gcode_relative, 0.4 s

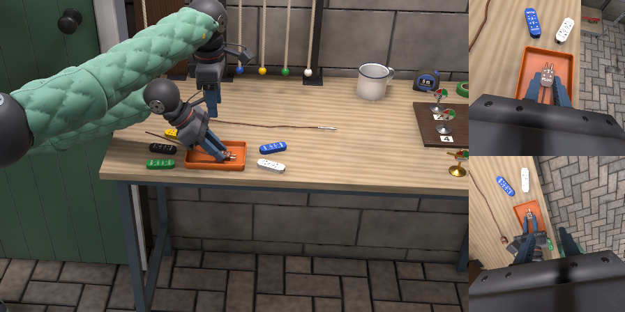R 912 97 212, 6 0 -100, -5 -100 0, 46. L 916 170 21, 66 -3 -75, -6 -100 -1, 24. Camera 1040 -1053 975, -6 78 -62, 100 7 0

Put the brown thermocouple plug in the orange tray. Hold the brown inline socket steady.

T1 G91 G1 X0.0 Y-0.2 Z0.0
T2 G91 G1 X-1.0 Y0.3 Z10.5 A0.0 B0.0 C0.0 S41.8
